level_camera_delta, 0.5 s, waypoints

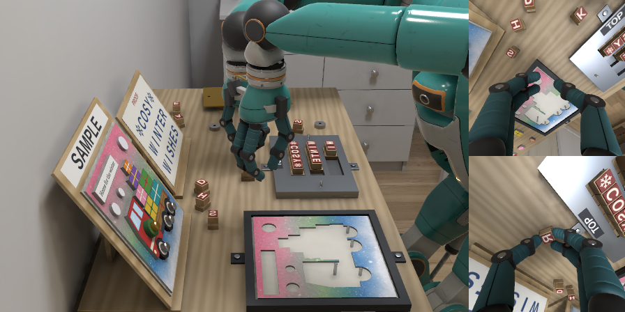R 14 524 984, 2 100 -2, 76 -3 -65, 14, tips 0 -16 146, 12 16 147, -12 13 146. L 45 454 780, 0 100 1, 78 0 62, 20, tips 0 19 145, 12 -18 147, -12 -18 147. Base. Camera 1408, 0 49 87, 100 1 0

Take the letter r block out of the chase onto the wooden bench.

R499504500501499501498t500501499i500497499m500501500 L500500500500500500499t500500500i500500500m500501500 B500500500
